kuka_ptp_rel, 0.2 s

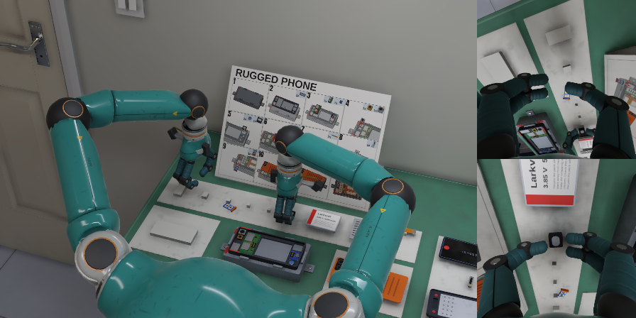R joints 121 39 -81 80 97 -87 -114, 553 -8 14, 0 -1 -100, -100 -3 0, 25, tips 0 -21 130, 12 20 131, -12 21 131. L joints 147 71 -116 98 -64 75 26, 536 228 77, 0 1 -100, 94 -34 -1, 23, tips 0 20 130, 12 -19 131, -12 -20 131. Torso joints 351. Base. Camera -754 -376 1331, 72 27 -64, 34 -94 -2

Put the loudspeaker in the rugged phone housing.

R: GRIP(12.6)
R: SET_thumb({thumb_x 0.0, thumb_y 7.2, thumb_z 0.0})
R: SET_index({index_x 0.0, index_y -5.1, index_z 0.1})
R: SET_middle({middle_x 0.0, middle_y -6.1, middle_z 0.1})
L: GRIP(22.9)
